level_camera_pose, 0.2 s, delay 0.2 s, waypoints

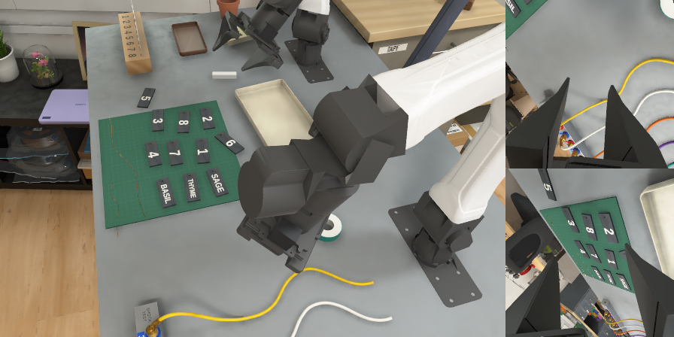R -39 519 790, -61 75 -25, 78 63 1, 75. L 46 511 365, -34 93 16, 83 38 -41, 44. Camera 640, 1 74 67, 100 -1 0
R490630447439575475578563501075 L511628341466593516583538459044

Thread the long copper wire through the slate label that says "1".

R486632445438576481578557474075 L512628343466592519567538436044
